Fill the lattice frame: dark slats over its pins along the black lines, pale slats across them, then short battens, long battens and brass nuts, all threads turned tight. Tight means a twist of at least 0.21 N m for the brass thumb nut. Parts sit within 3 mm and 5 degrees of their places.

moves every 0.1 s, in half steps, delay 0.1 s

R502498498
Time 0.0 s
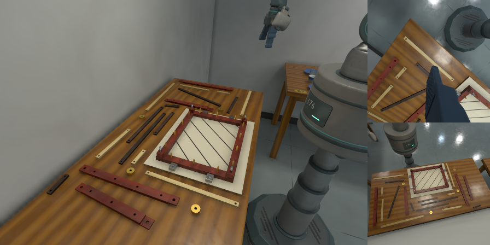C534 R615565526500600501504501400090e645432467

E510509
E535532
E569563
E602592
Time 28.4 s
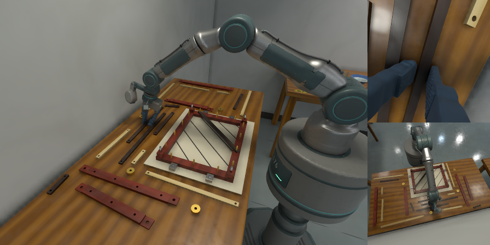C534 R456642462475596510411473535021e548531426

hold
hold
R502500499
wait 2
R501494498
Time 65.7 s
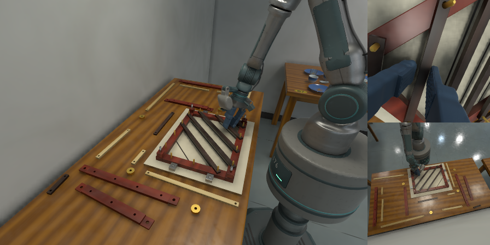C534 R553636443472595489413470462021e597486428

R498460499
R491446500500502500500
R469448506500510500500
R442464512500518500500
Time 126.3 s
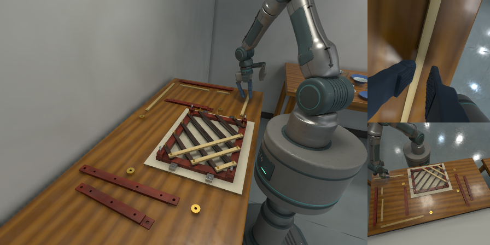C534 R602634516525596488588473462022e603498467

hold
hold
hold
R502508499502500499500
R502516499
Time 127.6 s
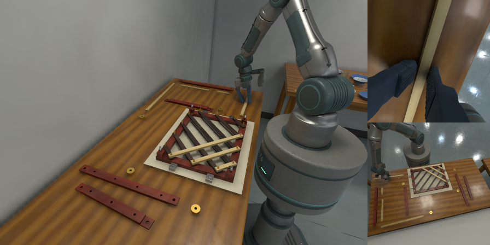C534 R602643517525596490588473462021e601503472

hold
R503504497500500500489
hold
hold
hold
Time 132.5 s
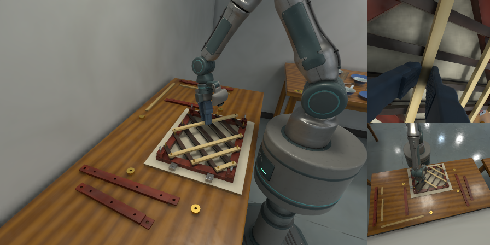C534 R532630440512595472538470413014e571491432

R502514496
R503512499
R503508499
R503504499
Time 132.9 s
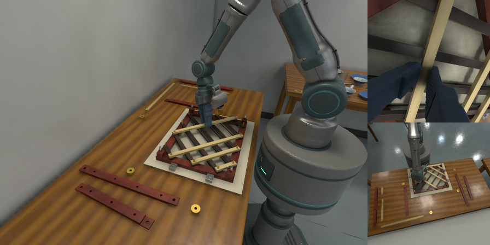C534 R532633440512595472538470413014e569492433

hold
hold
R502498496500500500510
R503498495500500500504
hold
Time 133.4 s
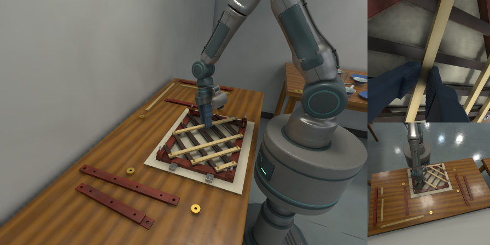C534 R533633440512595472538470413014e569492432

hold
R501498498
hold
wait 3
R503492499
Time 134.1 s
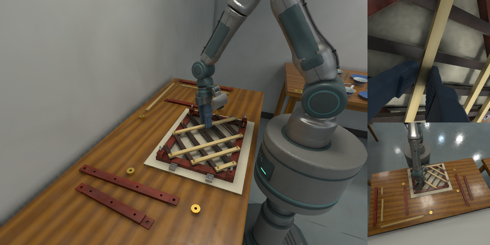C534 R533633440512595472538470413018e569493432

R503482499
R499462502500504500500
R492444510500510500500
R479442532500524500500
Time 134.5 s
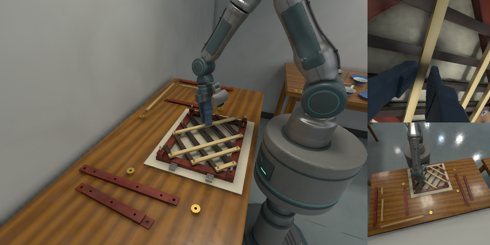C534 R532629440512595472537470412018e571491431

R464454553500538500500
R448474575498554499500
R438488588498564499500
R437498595498568500500
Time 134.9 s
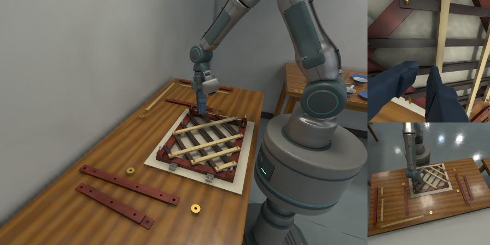C534 R524621452504595469509469405018e575490434

R435498596500568502500
R435498597500570502500
R434496597502570502500
R434498599500570502500
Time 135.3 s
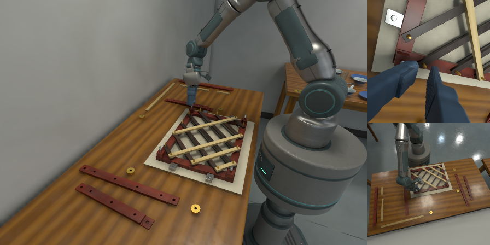C534 R509621474487595470459468414018e571498447

R434498598501570502500
R436498599501570502500
R434496599501568502500
R436496600503568503500
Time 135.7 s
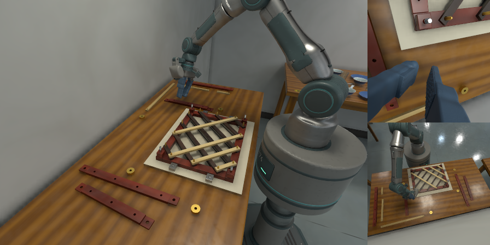C534 R496621495475594479425467443018e568505454

R435498600503570503500
R436498602503570502500
R435502601503570502500
R437516602503570503500
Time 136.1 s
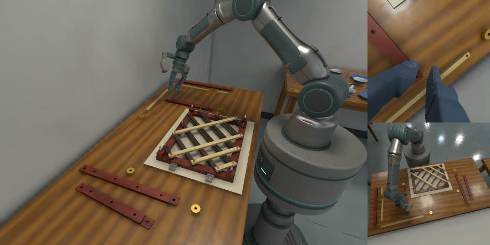C534 R483621516468594494407467484018e563515461

R438534599501568502500
R445550591502562502500
R454556575504552502500
R470544547504534502500
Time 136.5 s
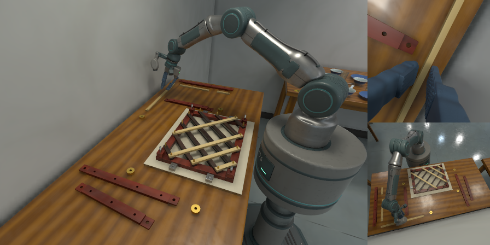C534 R472630534468594507409467525018e555533468

R484524525504518501500
R495508507502508502500
hold
hold
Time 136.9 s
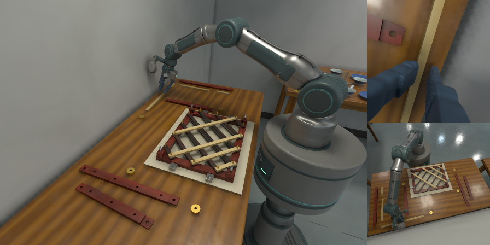C534 R469634538468594511412466532018e554538469

hold
R498498499502500501500
R496502501
R496510501
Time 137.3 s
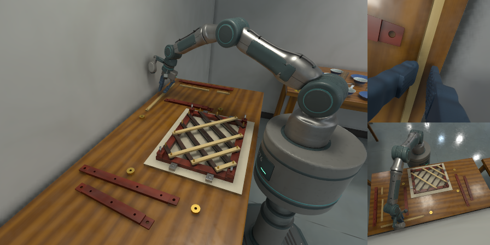C534 R469634538467594512412465532018e553538469

R498518500502498500500
R500524498
R501522498
R501518498
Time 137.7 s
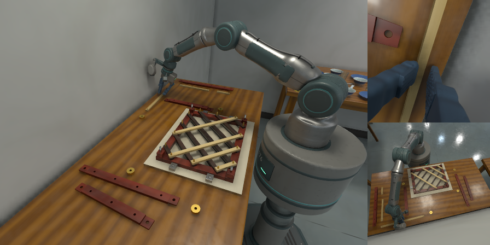C534 R468639538468594512411465531018e552541469

R503516497
R503512497
R501508498
hold
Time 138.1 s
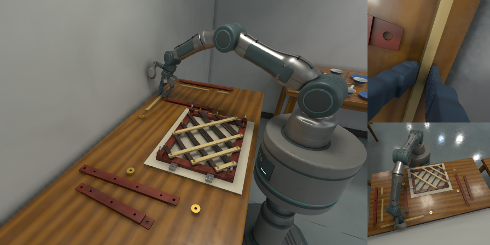C534 R468642538468594512411465531018e552543469

R501500498
hold
hold
R501500498500500502491
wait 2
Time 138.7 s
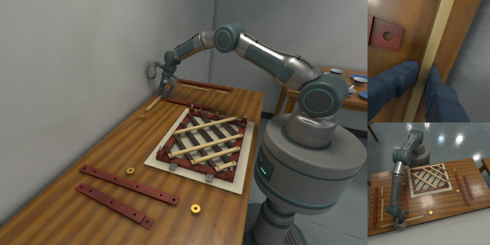C534 R468642538467594512412465531014e552543470

hold
hold
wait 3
R501492498
R504482493500498500500
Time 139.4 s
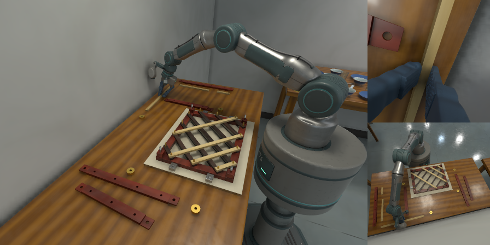C534 R468642538467594512412465531014e552543470

R511460479500490500500
R521440460500480500500
R536424433500462500500
R548422406500448500500
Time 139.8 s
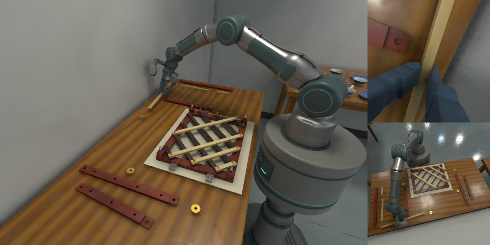C534 R472632531466594508408465518014e556530466

R557428390500440500500
R560440382498436500500
R562462382496432500500
R563480380496432499500
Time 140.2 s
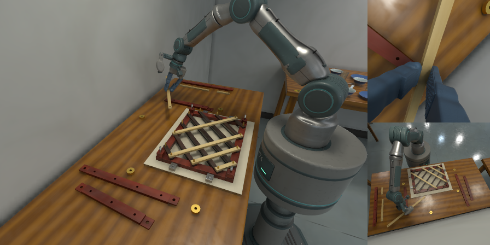C534 R483621509465593494409464478014e564510457

R564494380496432499500
R564496380497434501500
R566498381497434501500
R567498382497432500500
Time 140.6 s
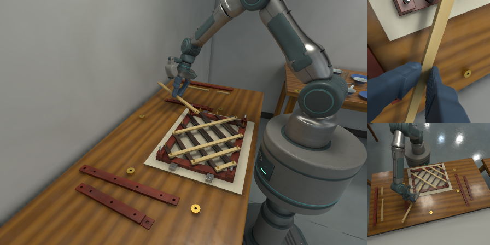C534 R494621488469593480425464445014e568503452

R565498381497432497500
R566498383499432498500
R565498383497432499500
R567498383497432499500
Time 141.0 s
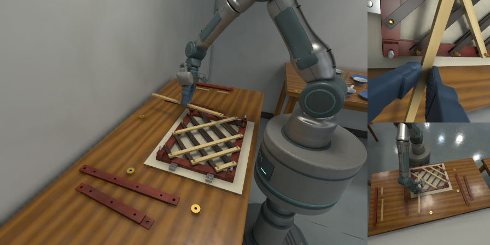C534 R506621465482593469458464417014e571496444

R568498385497434499500
R567498385498434498500
R566502386498434498500
R565508390498434498500
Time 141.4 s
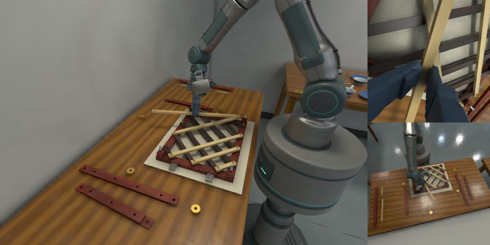C534 R521621440500593463504463407014e574490432

R559514401498440498500
R551518416499450498500
R534516444498468499500
R519510469498484499500
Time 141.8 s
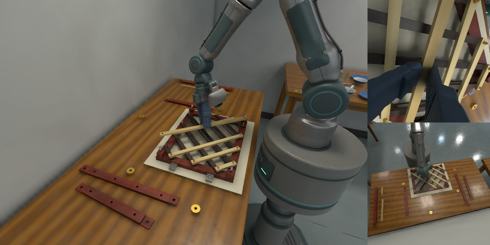C534 R531625423514593465535463414014e572488424

R507504490498494499500
hold
hold
hold
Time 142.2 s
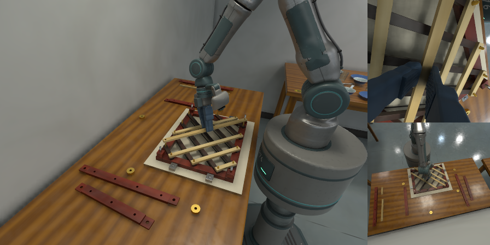C534 R531626422515592465537462415014e571489424

R501500498
R502504501
R502506501
R502506501
R501506498
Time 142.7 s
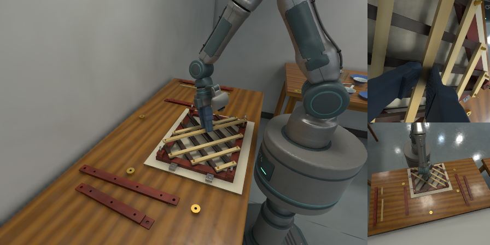C534 R531627422515592465537462415014e570489424

R501506498
R503508499
R503510499
R503510499
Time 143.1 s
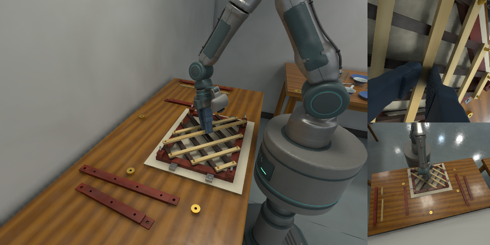C534 R531629422515592465537462415014e569490425

R501512498
R501512498
R502512497
R504508498
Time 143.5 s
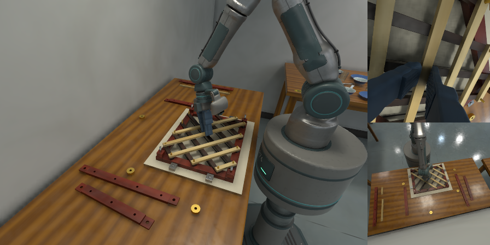C534 R531632422515592465537462415014e567492426

R503506499
hold
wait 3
R502498497502500501510
R503498495500500500507
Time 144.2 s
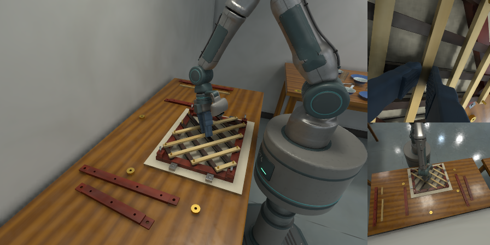C534 R531633422515592465537462415013e566492426

R503498495500500500500
hold
hold
hold
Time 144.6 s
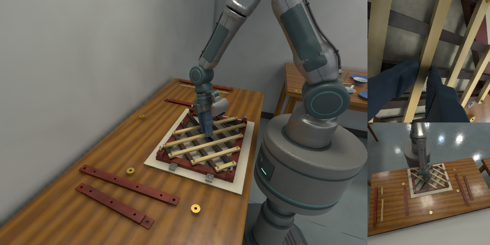C534 R531632421515593465537462415018e567492425

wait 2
R500496500
R502486501
R501468505500504500500
R505454515500508500500
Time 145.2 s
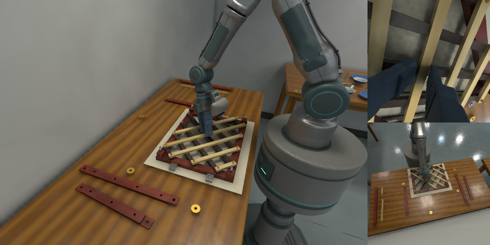C534 R531631422515592465537462415021e569491425

R511458538502520501500
R515472565504536502500
R519486594504550502500
R522494612504560500500
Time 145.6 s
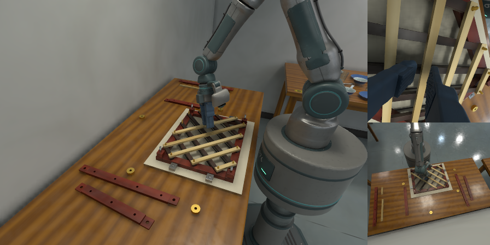C534 R533624431508593464521463409021e577487429

R523498621506564500500
R523500622508564499500
R525498622508564498500
R525498623508566498500
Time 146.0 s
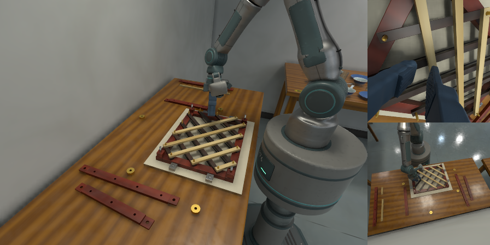C534 R537624452494594466486466407021e583487437

R525498624506566497500
R526500624507564496500
R527500625507564495500
R525498626507566496500
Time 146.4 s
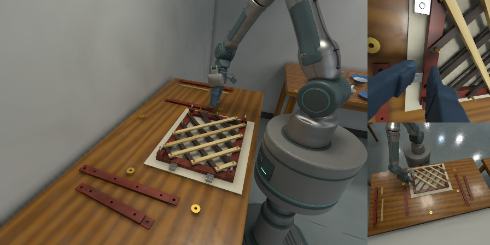C534 R543624481482595476442470425021e590489449

R525498626506566495500
R527498625506566495500
R527500625505564494500
R528500624503566495500
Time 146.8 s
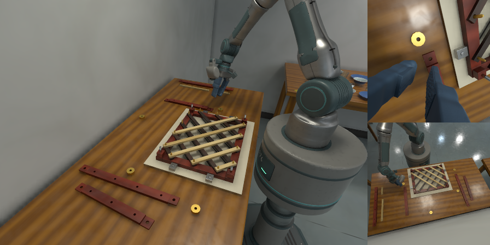C534 R547624503477596487416473453021e593492455

R527500624503566495500
R526498625502566494500
R527508626502564492500
R527518622501564492500
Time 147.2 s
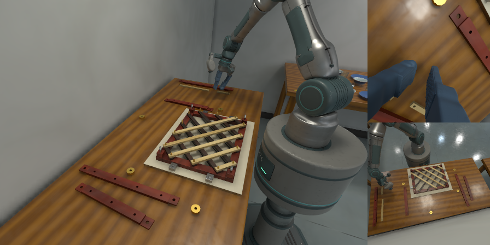C534 R553624528477597498403477495021e595498465

R525536608502556494500
R522546590502548496500
R514540558502532498500
R507524531502518499500
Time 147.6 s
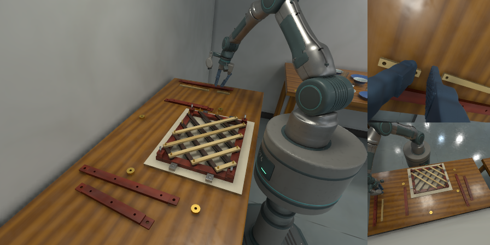C534 R558630550482598505407481533021e595509476

R501508510
R501502502502502499500
hold
hold
